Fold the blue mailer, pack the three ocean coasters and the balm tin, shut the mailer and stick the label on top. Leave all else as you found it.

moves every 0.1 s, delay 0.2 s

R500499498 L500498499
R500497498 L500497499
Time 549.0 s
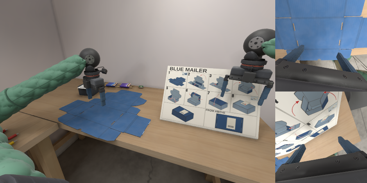C523 R604556362500600500577500436110e661517250 L446571391500600500577500436110e342571345 E540522

R500494499e498498505 L500494498e501494502
R500490499e498494505 L500490498e501490502
R500486498e498490505 L500486498e501485502
R500483498e498487505 L500482499e501483502
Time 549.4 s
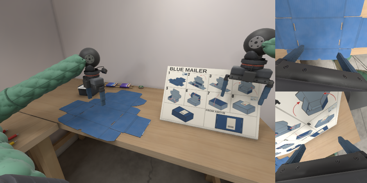C523 R604555362500600500577500436110e661517250 L446571391500600500577500436110e342572345 E540522

R500479498e498484506 L501478499e502480503
R500476499e498482506 L501476498e502478504
R500475499e498481506 L500475498e502477503
R500476498e498481505 L500476499e502477503
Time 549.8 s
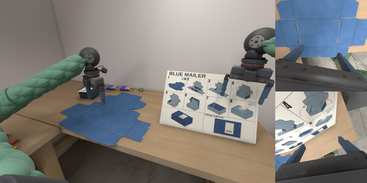C523 R604554362500600500577500436110e661516250 L446570391500600500577500436110e343571346 E540522

R500477498e498480505 L500476499e501476502
R500478498e498481505 L500477498e501477502
R500477499e498481506 L500477498e501477502
R500477499e498482506 L500478498e501477502
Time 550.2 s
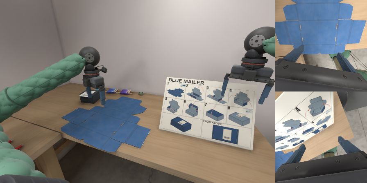C523 R604554362500600500577500436110e661517250 L446570391500600500577500436110e343572346 E540522

R500478498e498482505 L500477499e501478502
R500478498e498482505 L500478499e502478503
R500480498e498483506 L500479498e501479502
R500480498e498483506 L500480498e501478502
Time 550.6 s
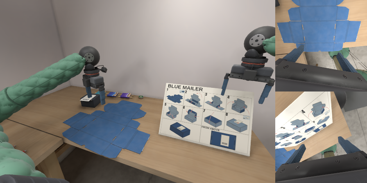C523 R604554362500600500577500436110e661517250 L446569391500600500577500436110e343572346 E540522

R500477498e498482506 L500477498e502477503
R500478498e498482506 L500478498e502477502
R500478499e498481506 L500477498e502477503
R500477498e498481506 L500476498e502476503
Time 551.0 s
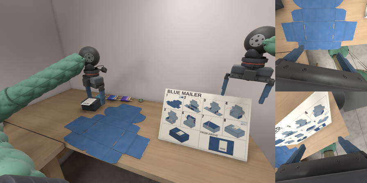C523 R604554362500600500577500436110e661516250 L446570390500600500577500436110e343571345 E540522

R500477498e498480506 L501476499e501475502
R501478498e498481506 L501478499e501476502
R501476498e497480506 L500476498e502476503
R500477498e497481506 L500477498e502477503
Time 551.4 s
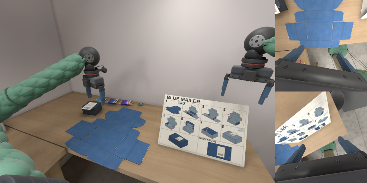C523 R604554362500600500577500436110e661517250 L446570391500600500577500436110e343572345 E540522

R500480498e498484507 L500480498e501479502
R500478499e498482507 L500478498e501477502
R500476499e498480506 L500476498e502475503
R500476498e498480506 L500476498e502475503
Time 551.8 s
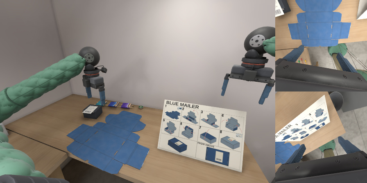C523 R604554362500600500577500436110e661516250 L446570390500600500577500436110e342571345 E540522

R500476498e498480506 L500475498e502475503
R500476498e497480506 L500475498e502475503
R500479498e498482506 L500478498e502477503
R500479498e498483506 L500479499e501477502
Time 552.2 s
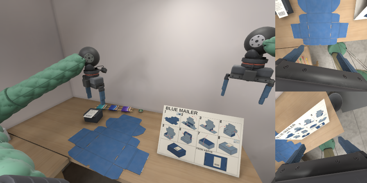C523 R604554362500600500577500436110e661517250 L446570390500600500577500436110e342572345 E540522

R500481498e498484506 L500481499e501478502
R500483498e498484506 L501483498e501479502
R500487498e498488506 L501486498e501483501
R500491498e498494507 L500490498e501488502
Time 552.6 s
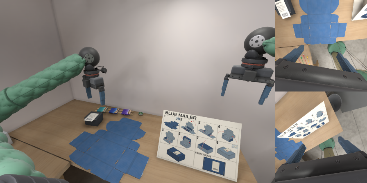C523 R604555362500600500577500436110e661516249 L446571390500600500577500436110e342571345 E540522

hold
hold
hold
hold
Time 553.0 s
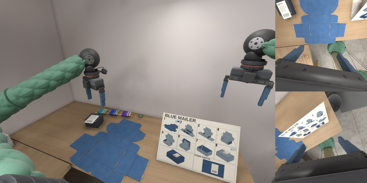C523 R604556362500600500577500436110e661517250 L446572390500600500577500436110e342571344 E540522

hold
hold
B500504506
R501498498 B501511516
B501519527
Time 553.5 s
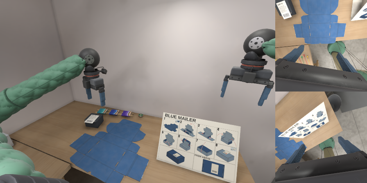C523 R604556362500600500577500436110e661517249 L446571390500600500577500436110e342571344 E540522

B501527539
B501533548
B500539558
B500542562
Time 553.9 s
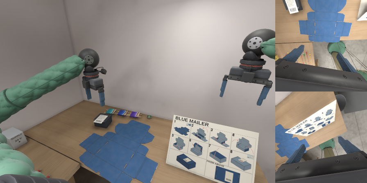C522 R603556363500600500577500436110e657517256 L444571391500600500577500436110e336572343 E540522

B500545566
B500545566
R502498496 B501543564
B501541561
